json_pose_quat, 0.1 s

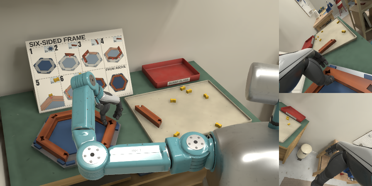R 371 -333 300, 0 0 -100, 100 0 0, 96, tips 15 -12 123, 21 106 124, 4 106 125. L 401 502 69, -1 1 -100, -67 74 2, 42, tips 15 -18 124, 21 -75 125, 4 -75 126. Base. Camera -648 448 891, 83 -4 -56, -3 -100 3
{"right": {"position": [0.371, -0.333, 0.300], "rotation": [0.000, 0.707, 0.707, 0.000], "gripper": 0.096, "thumb": [0.015, -0.012, 0.123], "index": [0.021, 0.106, 0.124], "middle": [0.004, 0.106, 0.125]}, "left": {"position": [0.401, 0.502, 0.069], "rotation": [0.005, 0.362, -0.932, -0.007], "gripper": 0.042, "thumb": [0.015, -0.018, 0.124], "index": [0.021, -0.075, 0.125], "middle": [0.004, -0.075, 0.126]}, "base": [0.000, 0.000, 0.000]}

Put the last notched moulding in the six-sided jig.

{"left": {"position": [0.429, 0.454, 0.069], "rotation": [0.001, 0.350, -0.937, -0.002], "gripper": 0.041, "thumb": [0.016, -0.018, 0.124], "index": [0.021, -0.074, 0.125]}}
